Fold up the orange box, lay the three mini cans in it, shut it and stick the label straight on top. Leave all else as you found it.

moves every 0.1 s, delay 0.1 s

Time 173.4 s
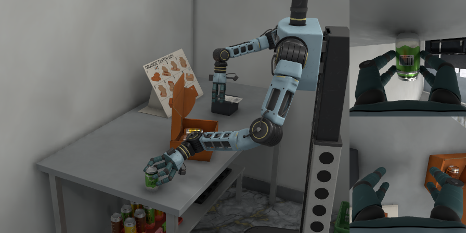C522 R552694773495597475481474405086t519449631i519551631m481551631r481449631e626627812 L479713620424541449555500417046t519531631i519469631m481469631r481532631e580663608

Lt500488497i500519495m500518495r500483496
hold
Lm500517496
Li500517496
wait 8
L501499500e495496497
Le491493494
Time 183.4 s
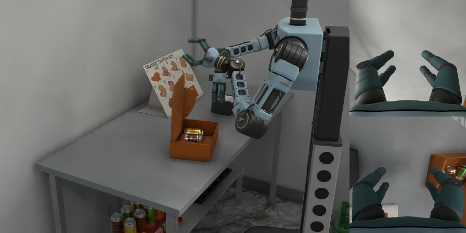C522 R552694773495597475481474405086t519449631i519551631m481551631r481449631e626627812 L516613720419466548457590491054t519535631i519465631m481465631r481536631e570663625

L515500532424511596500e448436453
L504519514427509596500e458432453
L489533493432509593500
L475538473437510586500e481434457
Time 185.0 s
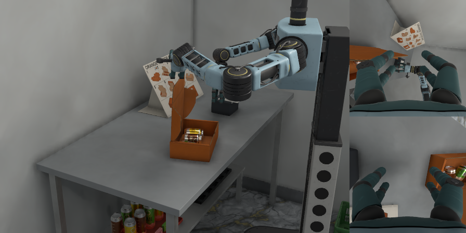C522 R552694773495597475481474405086t519449631i519551631m481551631r481449631e626627812 L500630701484546588497411546054t519535631i519465631m481465631r481536631e550611589

R486492465511504525500 L503501500480503501500
R480488450515505536500t500502500i500499500m500499500r500501500 L503501500471505502500
R479486445515505540500t500508500i500489500m500489500r500511500 L502501499469505502500
R477486443514506542500t500501500i500498500m500498500r500502500 L502502499468506502500
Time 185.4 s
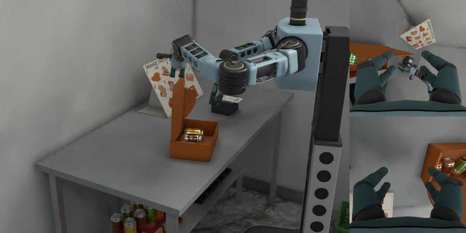C522 R547692762469594487483481403078t519453631i519548631m481548631r481452631e628628812 L501631701487563576500423564054t519535631i519465631m481465631r481536631e547607592

R475485443514506542500 L501503500468506501500
R473485445514506542500i500503500m500503500 L501505501468507501500
R472485447514506543500 L500506501468508500500
R471486449514506543500 L499508501468509499500
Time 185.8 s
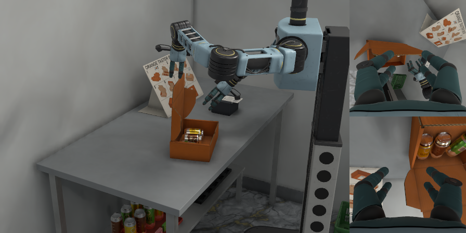C522 R538687745429571504483489402075t519454631i519545631m481545631r481454631e627644803 L501633700492587549507451587054t519535631i519465631m481465631r481536631e540600604

R470486451514505543500 L499512502469509499500
R468486453514505543500 L497519503469510498500
R466488454514504543500 L496526503471510498500
R464488455514503542500 L500533502478508498500
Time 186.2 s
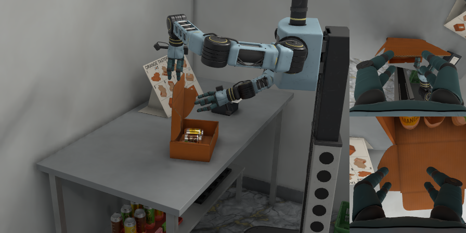C522 R526682730406528518480496402075t519454631i519546631m481546631r481454631e625661784 L500638700498599516516484597054t519535631i519465631m481465631r481536631e535594621

R464489458513502540500 L505535500486505499500
R474491468510501529500 L507527498
hold
hold
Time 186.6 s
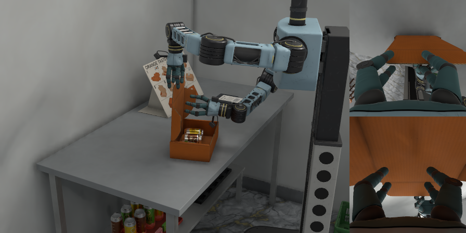C522 R515678718404485523477500403075t519454631i519546631m481546631r481454631e614667766 L500648700500600500522500598054t519535631i519465631m481465631r481536631e534595631

hold
hold
hold
hold
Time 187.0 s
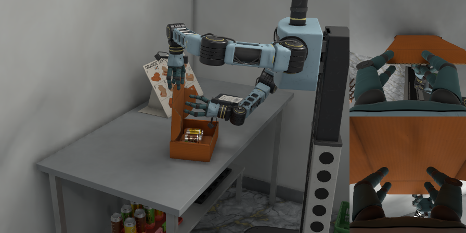C522 R515678717404483522478500403075t519454631i519546631m481546631r481454631e613668764 L501649700500600500522500598054t519535631i519465631m481465631r481536631e534596631

L510501497e500497496
L520502495500499500500
L528503493
L531503492
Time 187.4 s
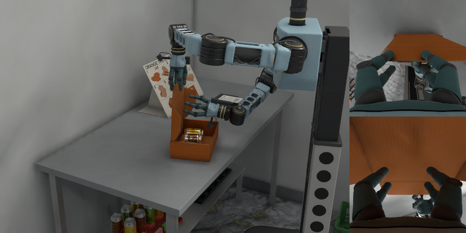C522 R515678717404483522478500402075t519454631i519546631m481546631r481454631e612668764 L504649699500600500522500598054t519535631i519465631m481465631r481536631e534595629

L533504492
L535505492
L536507492
L536510492
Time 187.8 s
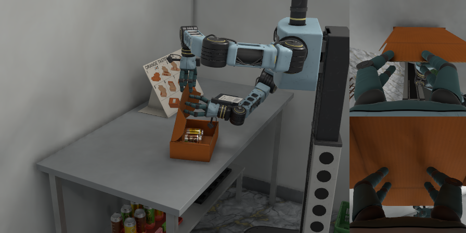C522 R515678717404483522478500402075t519454631i519546631m481546631r481454631e612667764 L515651697499600500521500598054t519535631i519465631m481465631r481536631e535595623

L535516492
L533522493
L528531494i500500501
R498498501 L521535496t499501500
